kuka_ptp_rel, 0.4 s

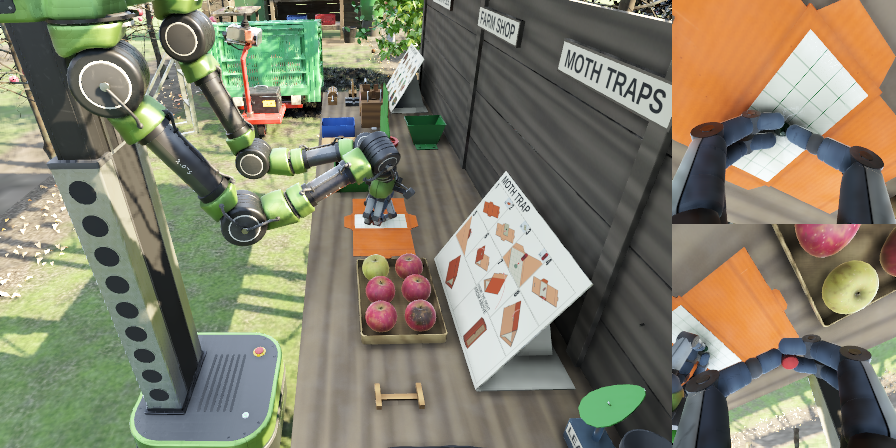R joints -16 24 92 31 -93 142, 576 -14 109, -13 1 -99, -42 -90 5, 2, tips 0 -10 129, 12 4 130, -12 14 131. L joints 0 15 87 35 -77 124, 602 160 5, 2 -3 -100, 57 -82 4, 5, tips 0 11 129, 12 -9 131, -12 -15 130. Torso joints 626. Base. Camera 509 -1011 732, -4 85 -53, 100 2 -3

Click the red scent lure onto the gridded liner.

R: PTP_REL {A1 -1.92, A2 0.36, A3 -0.82, A4 -0.62, A5 3.11, A6 0.28}
R: GRIP(0.0)
L: PTP_REL {A1 0.97, A2 -0.70, A3 8.29, A4 -1.14, A5 -6.22, A6 4.14}
L: GRIP(44.5)
L: SET_thumb({thumb_x 0.0, thumb_y 18.5, thumb_z 0.0})
L: SET_index({index_x 0.0, index_y -19.9, index_z -0.6})
L: SET_middle({middle_x 0.0, middle_y -15.9, middle_z 1.1})
